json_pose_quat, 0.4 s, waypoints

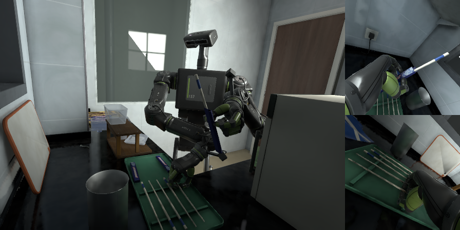R 552 -75 804, 19 -17 -97, 49 -84 25, 2, tips 18 34 106, 18 59 108, 6 43 74, -10 40 66, -21 39 59. L 659 -3 1091, 48 -80 -35, -85 -52 1, 8, tips 18 -30 107, 18 -63 108, 7 -44 66, -10 -42 59, -22 -40 54. Base. Camera 1113 -69 1214, -97 -8 -23, -10 99 7
{"right": {"position": [0.552, -0.075, 0.804], "rotation": [0.109, 0.956, 0.263, 0.071], "gripper": 0.002, "thumb": [0.018, 0.034, 0.106], "index": [0.018, 0.059, 0.108], "middle": [0.006, 0.043, 0.074], "ring": [-0.010, 0.040, 0.066], "little": [-0.021, 0.039, 0.059]}, "left": {"position": [0.659, -0.003, 1.091], "rotation": [0.285, 0.718, -0.398, 0.495], "gripper": 0.008, "thumb": [0.018, -0.030, 0.107], "index": [0.018, -0.063, 0.108], "middle": [0.007, -0.044, 0.066], "ring": [-0.010, -0.042, 0.059], "little": [-0.022, -0.040, 0.054]}, "base": [0.000, 0.000, 0.000]}

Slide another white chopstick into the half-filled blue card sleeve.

{"right": {"position": [0.552, -0.077, 0.805], "rotation": [0.114, 0.954, 0.268, 0.070], "gripper": 0.000, "thumb": [0.017, 0.036, 0.106], "index": [0.019, 0.053, 0.108], "middle": [0.006, 0.044, 0.073]}, "left": {"position": [0.659, -0.003, 1.092], "rotation": [0.285, 0.719, -0.399, 0.493], "gripper": 0.005, "thumb": [0.018, -0.033, 0.105], "index": [0.019, -0.059, 0.106], "middle": [0.007, -0.044, 0.065], "little": [-0.021, -0.041, 0.053]}}
